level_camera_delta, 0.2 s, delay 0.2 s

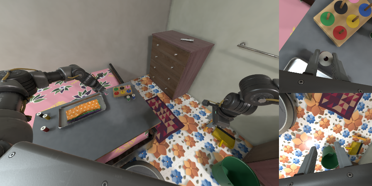R 401 502 244, 5 99 11, 40 -12 91, 40. L -291 576 558, 27 90 33, 77 0 -64, 26. Base. Head 12 47. Camera 1400, 0 73 68, 100 0 0

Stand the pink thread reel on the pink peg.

R500500500 L567472546500490501497 B500500500
